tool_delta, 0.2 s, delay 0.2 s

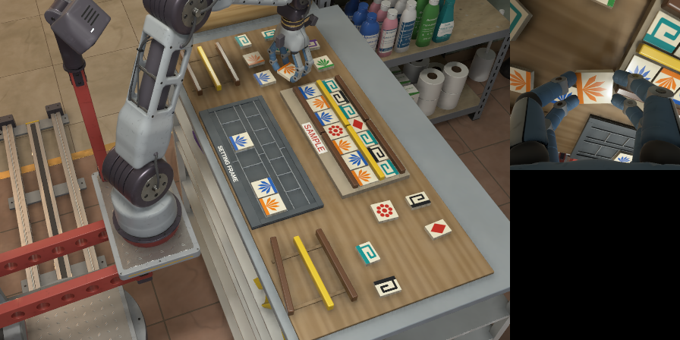R 98 1099 1279, 0 100 0, 69 0 -72, 45, tips 18 -31 147, 18 31 146, -18 30 147, -18 -31 146. Base. Camera 1165, 0 77 64, 100 0 0

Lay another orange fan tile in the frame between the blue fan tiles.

R394564499500499452485t500509498i500487497m500487497r500513497 B500500500
